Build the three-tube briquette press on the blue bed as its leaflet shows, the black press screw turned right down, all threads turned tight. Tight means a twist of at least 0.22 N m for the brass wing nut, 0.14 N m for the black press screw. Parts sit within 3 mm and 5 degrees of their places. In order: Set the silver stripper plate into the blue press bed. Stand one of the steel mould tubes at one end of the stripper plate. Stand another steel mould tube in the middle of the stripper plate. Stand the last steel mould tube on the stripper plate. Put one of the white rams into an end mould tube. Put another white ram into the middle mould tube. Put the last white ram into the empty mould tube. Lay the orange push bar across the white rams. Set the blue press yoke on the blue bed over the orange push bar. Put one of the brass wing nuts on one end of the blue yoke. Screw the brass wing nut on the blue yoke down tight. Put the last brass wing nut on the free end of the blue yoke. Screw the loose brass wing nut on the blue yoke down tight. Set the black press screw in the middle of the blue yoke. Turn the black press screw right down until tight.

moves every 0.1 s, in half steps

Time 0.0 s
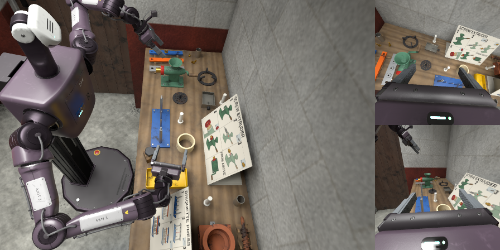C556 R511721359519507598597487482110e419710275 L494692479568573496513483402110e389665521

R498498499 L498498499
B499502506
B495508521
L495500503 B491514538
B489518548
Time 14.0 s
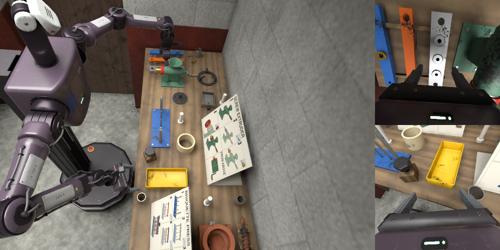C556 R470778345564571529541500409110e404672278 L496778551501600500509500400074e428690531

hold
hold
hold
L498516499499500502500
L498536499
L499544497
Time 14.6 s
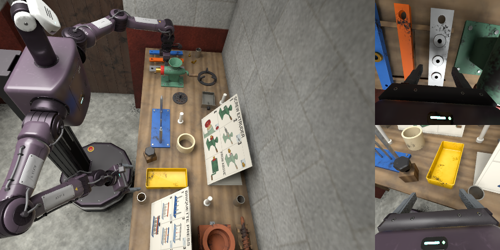C556 R470778345564571529541500409110e404672277 L497783551500600500509500400074e430691529

L498542499
L498534499
L497524501501498498460
L496516498501500498460
L496508498500500500460
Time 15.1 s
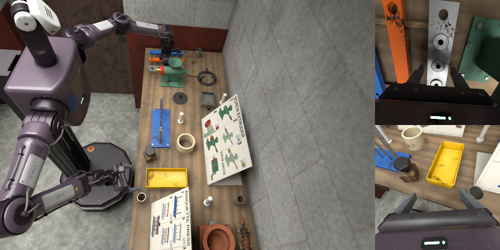C556 R470778345565571529541500409110e404672278 L496791551500600500509500400060e432695528

L498502499500500500460
L498500499500500500460
L498500499500500500490
L498500499500500500490
L498500499500500500490
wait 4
L498476499
L498450499500498500500
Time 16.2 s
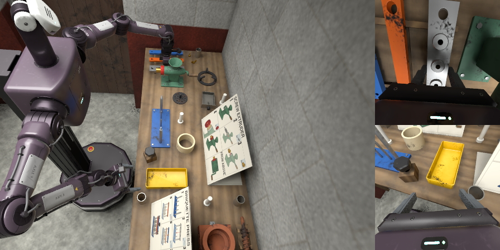C556 R470778345564571529541500409110e404672277 L497790551500600500509500400054e432695528

L498422499501490498500e487464516
L497404496501482498500e489450517
L497392496500476500500e493446510
L497390496500474500500e496446507
Re500502500 L499396493500474500500e499438502
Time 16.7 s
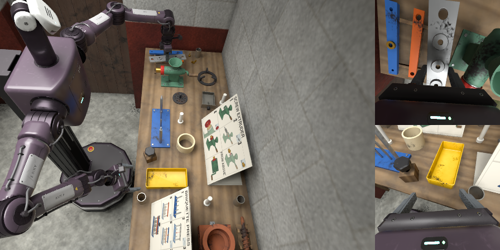C556 R470778345565571529541500409110e404672277 L496765551500600500527500404054e427682532

L500404487500474500500e503426495
L499412468500470500500e497426494
L499420438500464500500e492434494
L496442414500464500500e491452495
L495470398500468500500e496472495
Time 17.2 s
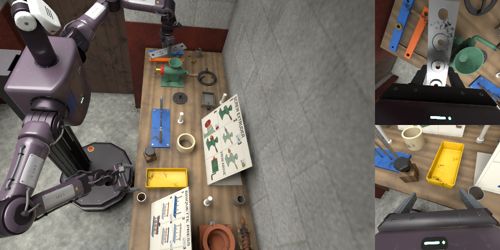C556 R470778345565571529541500409110e404672277 L497743539500600500555500416054e424664532

L499488391500470500500
L500494389500472500500
L499496391498472499500
L499498391498472499500e524482484
L500496389498472499500e534472475
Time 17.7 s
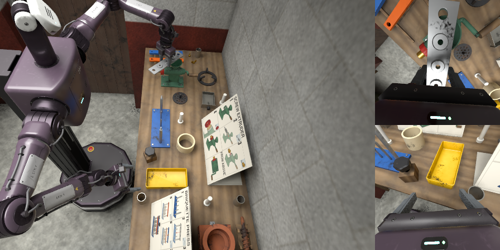C556 R470778345565571529541500409110e404672278 L496742509500600500576500435054e427661529

L498496388500472500500e540480471
L498496388500472500500e543478466
L500496389498472499500e546474459
L499496391498472499500e547480457
L498498393500472500500e551488455
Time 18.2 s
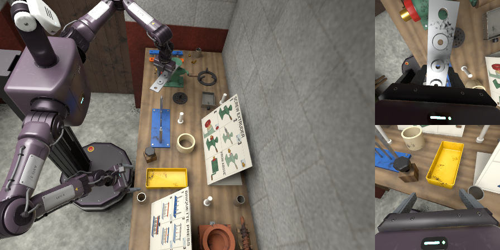C556 R470778345564571529541500409110e404672278 L496742478500600500591500458054e438655520

L498496393500472500500e552482444
L498496393498472499500e550476436
L499496391498472499500e548486435
L496496392500472500500e550496431
L496498396500472500500e546500429
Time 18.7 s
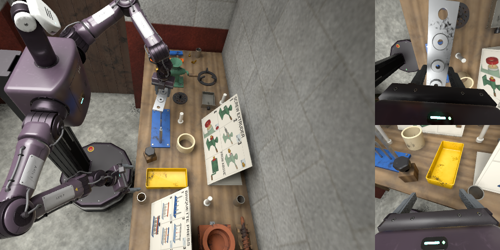C556 R470778344564571529541500409110e404672278 L496742447500600500599501485054e452651503

L498498404498474499500e536486424
L498498418498478499500e527486431
L498494436499484497500e523498444
L496504460500490500500e516508465
L498518487e511512483
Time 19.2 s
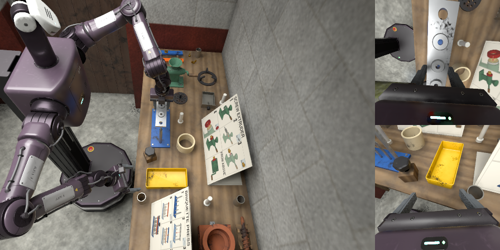C556 R470778344565571529541500409110e404672278 L496742427500600500600500503054e459650487

L497522501
L498520504
L498512504
hold
hold
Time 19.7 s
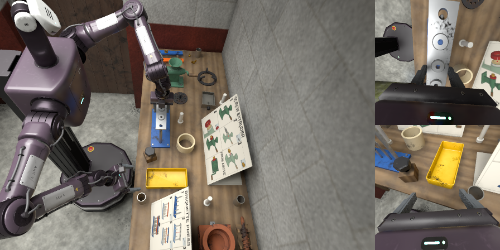C556 R470778344564571529541500409110e404672278 L496748426500600500600500504054e460652486

hold
hold
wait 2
L498498504
L497498505
hold
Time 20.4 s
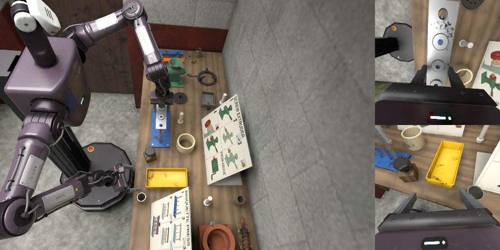C556 R470778344564571529541500409110e404672278 L496748426500600500600500504054e460652487

hold
L497500501
L498516504
L500532504500498500500
L500534504
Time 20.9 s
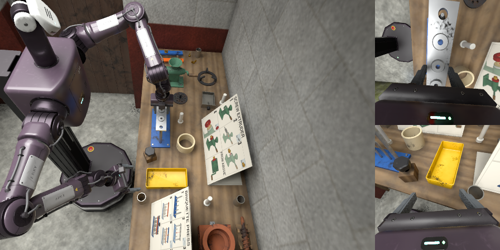C556 R470778344564571529541500409110e404672278 L496753427500600500600500504054e461655486

L501530503
L496524503
L496516503
L495512502
hold
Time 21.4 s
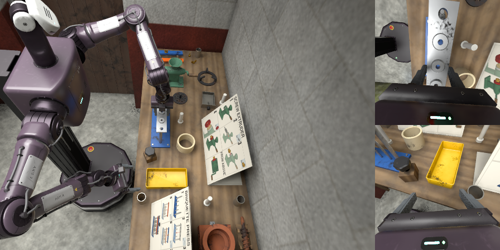C556 R470778344565571529541500409110e404672277 L496756427500600500600500505054e462657486

L495514502500500500500
hold
hold
L495498502
L496484500
hold
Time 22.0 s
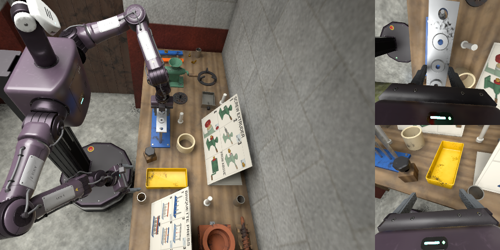C556 R471778344564571529541500409110e404673277 L496756427500600500600500505054e462657486

L495494502
hold
L496498503
hold
hold
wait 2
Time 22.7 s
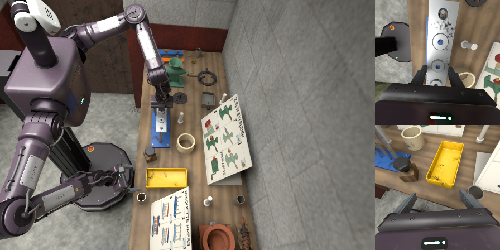C556 R470778344564571529541500409110e404672278 L496755427500600500600500505054e462657486

L496504503e502498492
L498512504
L499512502
L499510502
hold
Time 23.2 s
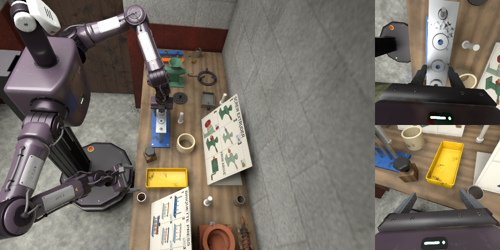C556 R470778344564571529541500409110e404672277 L496758427500600500600500504054e463658486

hold
hold
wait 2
L499516502
L499536502
L498548504
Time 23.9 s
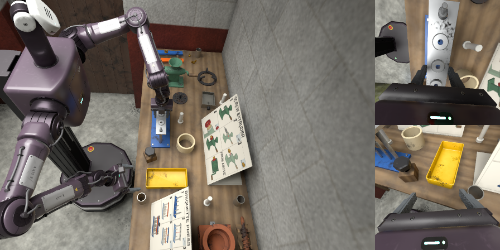C556 R470778344565571529541500409110e404672277 L496763427500600500600500504054e464660485

L499546502
L499536502
L499528502
L499528502
L499536502e508518481
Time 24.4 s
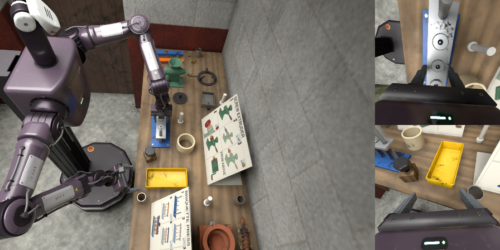C556 R470778344565571529541500409110e404672277 L496774427500600500600500504054e466667484

L499550502
L499558502
L499556502
L498546504
L499532502
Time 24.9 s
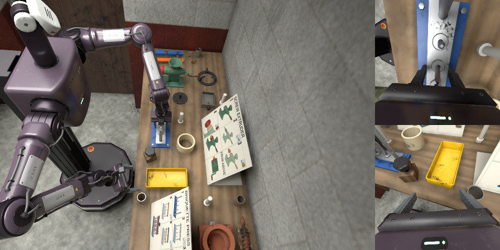C556 R470778344564571529541500409110e404672278 L496789427500600500600500504054e467676480

L499520502
hold
hold
hold
hold
hold
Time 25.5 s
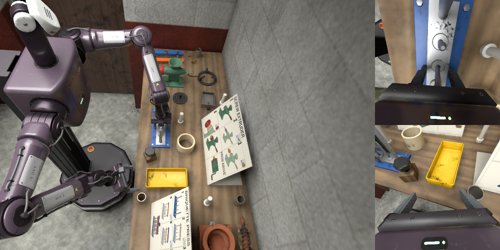C556 R470778344565571529541500409110e404672278 L496791427500600500600500504054e468677479

L499502502502500501510
hold
hold
hold
hold
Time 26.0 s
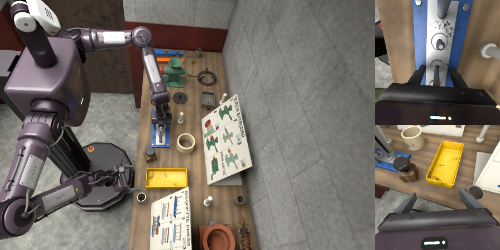C556 R471778344564571529541500409110e404672278 L497792427500600501600500504064e468678479

hold
hold
hold
hold
hold
R499492497500510500460 L499478502
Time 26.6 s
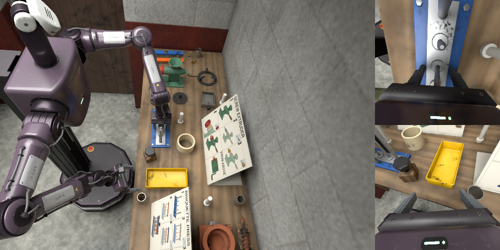C556 R470778344564571529541500409110e404672278 L496792427500600501600500504064e468678479

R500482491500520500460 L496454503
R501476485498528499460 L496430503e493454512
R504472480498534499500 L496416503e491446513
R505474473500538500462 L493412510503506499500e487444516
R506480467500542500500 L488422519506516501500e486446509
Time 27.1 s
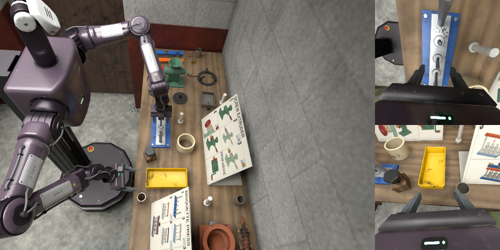C556 R472772339570571510514500401077e404671278 L496773427501600502600499502064e465665483

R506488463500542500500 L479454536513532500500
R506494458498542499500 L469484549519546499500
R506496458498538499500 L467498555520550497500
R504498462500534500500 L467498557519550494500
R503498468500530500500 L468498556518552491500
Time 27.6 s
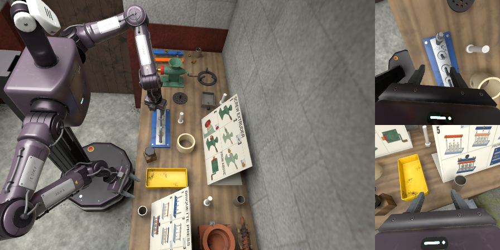C556 R474770327568571483476500403068e403674277 L488767440507598516593500462064e462655485

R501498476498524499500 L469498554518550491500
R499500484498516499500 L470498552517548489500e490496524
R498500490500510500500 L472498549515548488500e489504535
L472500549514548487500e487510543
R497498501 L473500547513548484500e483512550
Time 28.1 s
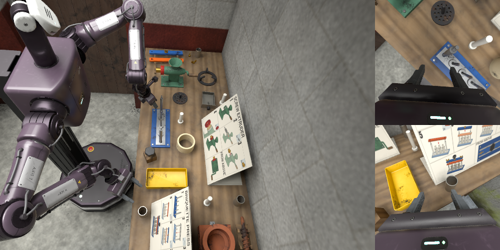C556 R475770323565571474462500407068e403676277 L481767454528593523564500423064e458654494

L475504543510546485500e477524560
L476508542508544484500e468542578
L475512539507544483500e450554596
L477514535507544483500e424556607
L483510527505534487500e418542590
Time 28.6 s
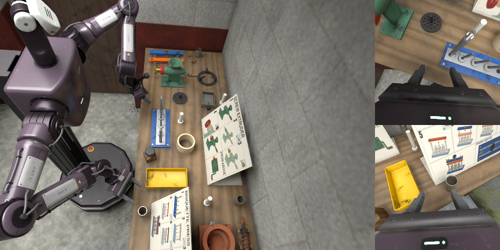C556 R475770323565571474462500407068e403675277 L475769465550586513525500403064e445665517

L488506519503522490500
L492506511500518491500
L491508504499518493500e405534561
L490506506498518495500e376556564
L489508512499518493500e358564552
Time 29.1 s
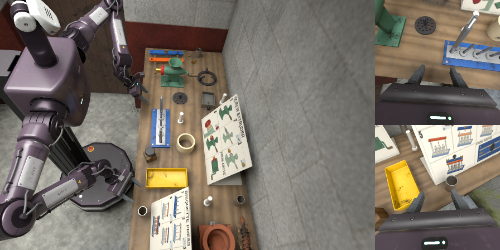C556 R475770323565571474462500407068e403675277 L472771468557582504507500400064e420675535

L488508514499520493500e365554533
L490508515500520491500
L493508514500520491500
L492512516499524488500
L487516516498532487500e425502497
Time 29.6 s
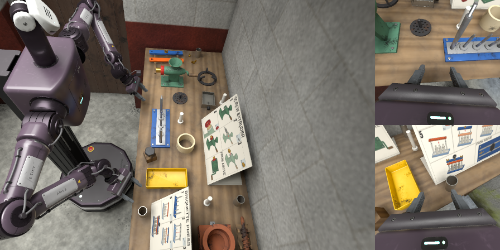C556 R475770323565571474462500407068e403676277 L469774472563577492488500401064e390684539

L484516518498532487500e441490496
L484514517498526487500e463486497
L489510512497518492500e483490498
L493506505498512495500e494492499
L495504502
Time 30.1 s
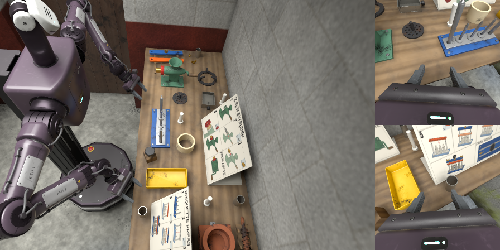C556 R475770323565571474463500407068e403676277 L466778476567571476467500406064e380682538

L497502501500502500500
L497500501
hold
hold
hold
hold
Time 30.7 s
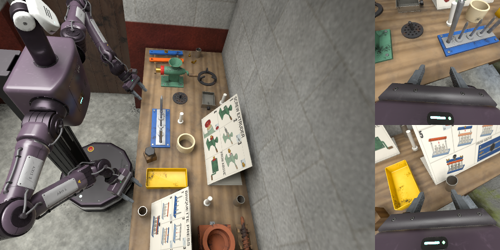C556 R475770323565571474463500407068e403676277 L466778476566571476466500406064e380682538

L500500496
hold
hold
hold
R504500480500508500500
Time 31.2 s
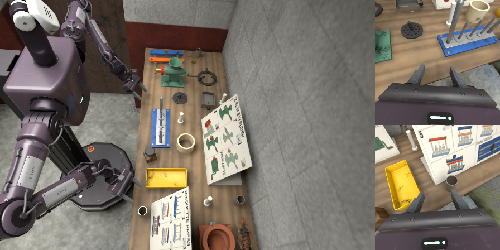C556 R475771323565571473462500408068e403676277 L466778476566571476466500406064e381682539

R512500456500518500500
R515500447500522500500
R512500447500522500500
R507498456500518500500
R503498472500512500500
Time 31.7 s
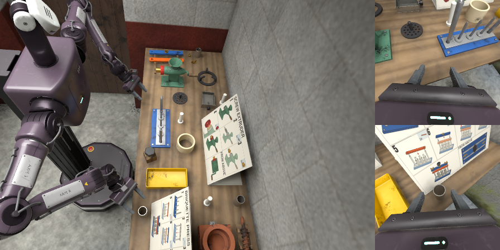C556 R479770309559571462446500416068e402673277 L466778476566571476466500406064e381682538

R500500487500506500500
R499500497
hold
hold
hold
R505516496
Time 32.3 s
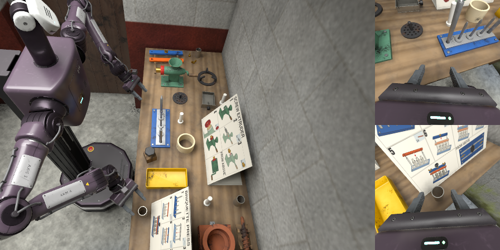C556 R479770309559571461444500417068e402674277 L466778476566571476466500406064e381682538

R511534492
R515540490
R515540490
R511532492
R508522493500500500460
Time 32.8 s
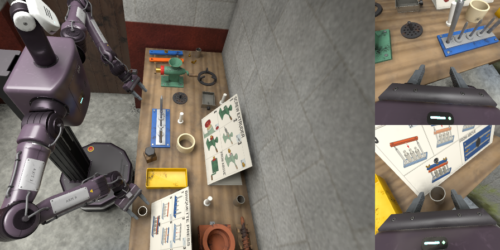C556 R483781306559571461444500417068e404683277 L466778476566571476466500406064e381682538

R505514496500500500460
R501510498500500500460
hold
R498500499500500500460
R499498502501500498460
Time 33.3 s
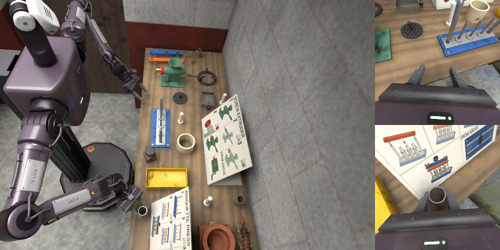C556 R484783305558571461444500417040e404685277 L466778476566571476466500406064e381682538

hold
hold
R498498499
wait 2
R499476502
R501454507498498499500
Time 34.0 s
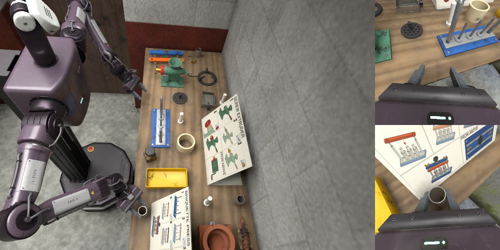C556 R484781305559571461444501417040e404683277 L466778476566571476466500406064e381682538

R511438526498488499500
R521430545500478500500
R526428561500470500500
R533428571500466500500
R535428575500464500500
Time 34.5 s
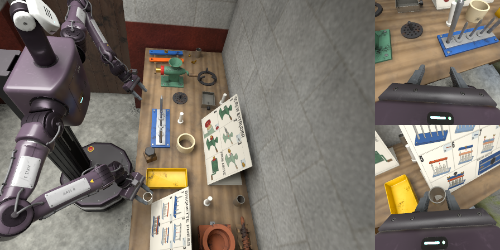C556 R490763319566571475464500407040e403676277 L466778476566571476466500406064e381682538

R533428574500462500500
R533428574500462500500
R532430576500464500500
R530434581500464500500
R527440586500462500500
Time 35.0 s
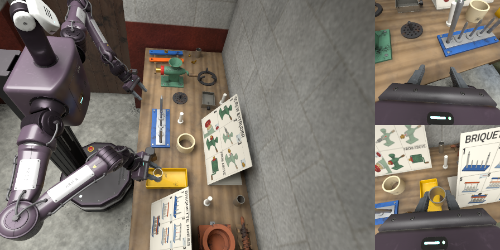C556 R500744340570571500499500400040e408685278 L466778476566571476466500406064e381682538

R525452594501460498500
R519464601501460498500
R515478605500462500500
R511488608500464500500e576558545
R508494610501464498500
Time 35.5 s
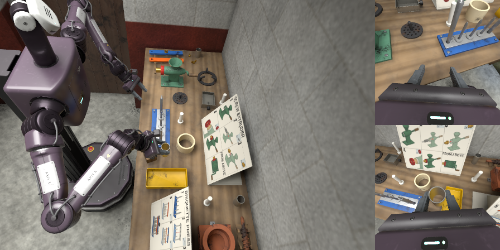C556 R506736369566571525536500407040e427704287 L466778476566571476466500406064e381682538

R504496608501462498500
R500500606500462500500
R498502607500464500500
R493508607501464498500
R487514606503462499500
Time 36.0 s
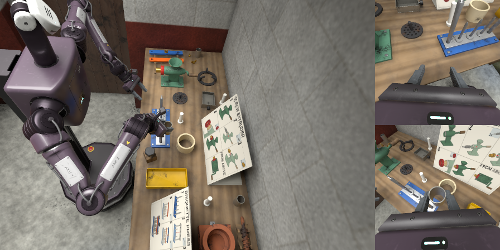C556 R507736396554571545564500423040e443714303 L466778476566571476466500406064e381682538

R480520602502462501500
R474526597500462500500 L496498498
R469530594501464498500
R466532591503466499500
R466530582502468501500
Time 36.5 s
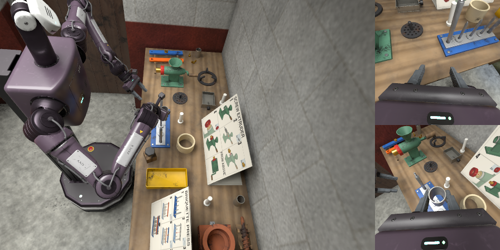C556 R500745428533571563589500454040e452720318 L466778476566571476466500406064e381682538

R473526569500472500500
R479524552500478500500
R483522536500484500500
R488520519
R493520505503496499500
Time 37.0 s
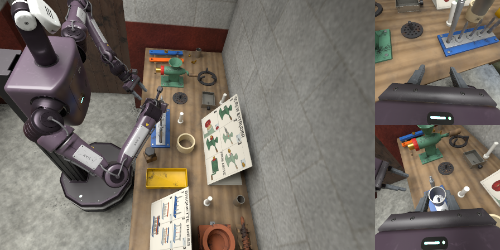C556 R495752442520571567596500471040e455722327 L466778476566571476466500406064e381682538

R498520499
R499518497500500500500
hold
hold
hold
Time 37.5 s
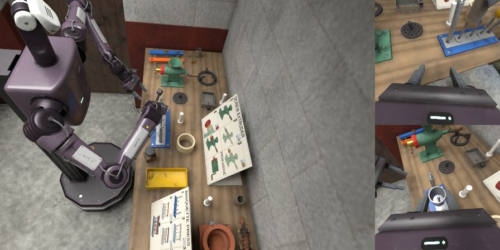C556 R495756442520571568596500472040e454724327 L466778476566571476466500406064e381682538

hold
R497498496
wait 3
R502506510
R506518519
R506538514500500500500
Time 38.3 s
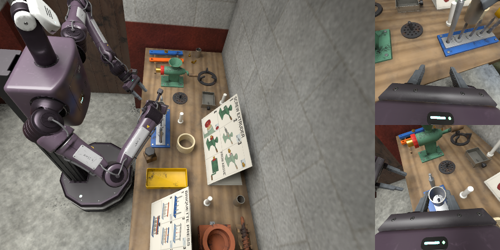C556 R496758444520571568596500472040e454724329 L466778476566571476466500406064e381682538

R500556504
R497562496
R498558495
R497548496e486520506
R496534498
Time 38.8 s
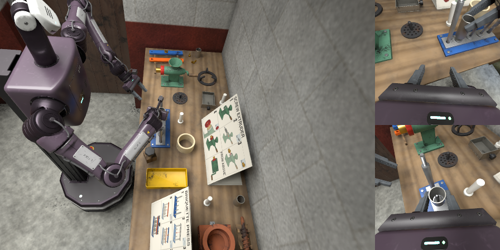C556 R496774445520571568596500472040e450730330 L466778476566571476466500406064e380682538

R498524499
R498516499
R497508496
hold
hold
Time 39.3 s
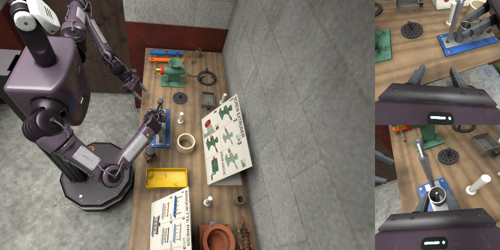C556 R496778445520571568596500472040e449731330 L466778476566571476466500406064e380682538

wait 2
R498502499497500501510
R498502499497500501507
hold
R499502497500500500500
hold
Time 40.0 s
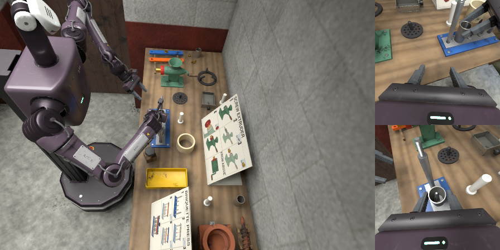C556 R496779445519571567596500472047e449731330 L466778476566571476466500406064e380682538

hold
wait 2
R498498499
hold
R498486495 L499490506500498500504
R495464488e502496496 L500474522500490500500e473484495
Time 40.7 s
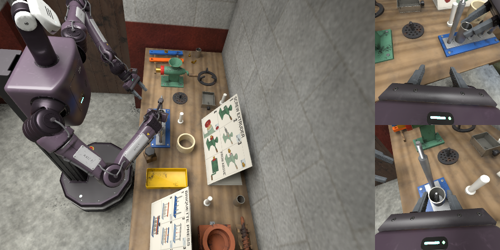C556 R496778445519571567596500472047e449730330 L466778477566571476467500406064e379682538

R477454483500504500500e497494480 L505456539500482500500e462472491
R448458479500510500500e499494486 L511440556500476500500e449470485
R429468467500518500500e469508456 L523432564501472498500
R421486447501524498500 L535430566501470498500
R434496424501526498500 L550432565500468500500
